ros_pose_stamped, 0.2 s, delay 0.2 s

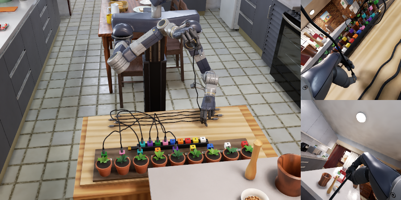R 561 135 539, 70 44 -57, 54 19 82, 0, tips 14 35 125, 23 45 124, 7 53 126, -10 42 60, -22 41 54. L 498 218 58, 22 -3 -97, -90 38 -22, 22, tips 15 -28 124, 24 -65 125, 6 -66 125, -10 -40 66, -21 -39 59. Base. Camera 1816 -194 1125, -82 7 -56, 9 100 -2
right_pose: {position: {x: 0.5608, y: 0.1347, z: 0.5387}, orientation: {x: 0.478, y: 0.745, z: 0.420, w: 0.199}}
right_gripper: {position: 0.0000}
right_thumb: {thumb_x: 0.0143, thumb_y: 0.0353, thumb_z: 0.1249}
right_index: {index_x: 0.0226, index_y: 0.0446, index_z: 0.1237}
right_middle: {middle_x: 0.0067, middle_y: 0.0535, middle_z: 0.1258}
right_ring: {ring_x: -0.0096, ring_y: 0.0418, ring_z: 0.0600}
right_little: {little_x: -0.0217, little_y: 0.0409, little_z: 0.0544}
left_pose: {position: {x: 0.4976, y: 0.2176, z: 0.0583}, orientation: {x: -0.552, y: 0.826, z: -0.075, w: 0.085}}
left_gripper: {position: 0.0218}
left_thumb: {thumb_x: 0.0151, thumb_y: -0.0284, thumb_z: 0.1241}
left_index: {index_x: 0.0236, index_y: -0.0647, index_z: 0.1253}
left_middle: {middle_x: 0.0059, middle_y: -0.0656, middle_z: 0.1247}
left_ring: {ring_x: -0.0097, ring_y: -0.0401, ring_z: 0.0656}
left_little: {little_x: -0.0215, little_y: -0.0393, little_z: 0.0591}
base: {forward: 0.0000, left: 0.0000, turn_left: 0.000}

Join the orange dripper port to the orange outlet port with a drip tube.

right_pose: {position: {x: 0.5609, y: 0.1344, z: 0.5380}, orientation: {x: 0.478, y: 0.745, z: 0.420, w: 0.199}}
right_thumb: {thumb_x: 0.0151, thumb_y: 0.0430, thumb_z: 0.1228}
right_index: {index_x: 0.0230, index_y: 0.0460, index_z: 0.1239}
right_middle: {middle_x: 0.0063, middle_y: 0.0493, middle_z: 0.1238}
right_little: {little_x: -0.0215, little_y: 0.0409, little_z: 0.0545}
left_pose: {position: {x: 0.4974, y: 0.2160, z: 0.0579}, orientation: {x: -0.552, y: 0.826, z: -0.076, w: 0.082}}
left_gripper: {position: 0.0145}
left_thumb: {thumb_x: 0.0151, thumb_y: -0.0329, thumb_z: 0.1241}
left_index: {index_x: 0.0236, index_y: -0.0606, index_z: 0.1252}
left_middle: {middle_x: 0.0060, middle_y: -0.0615, middle_z: 0.1247}
left_ring: {ring_x: -0.0097, ring_y: -0.0394, ring_z: 0.0657}
left_little: {little_x: -0.0204, little_y: -0.0393, little_z: 0.0595}
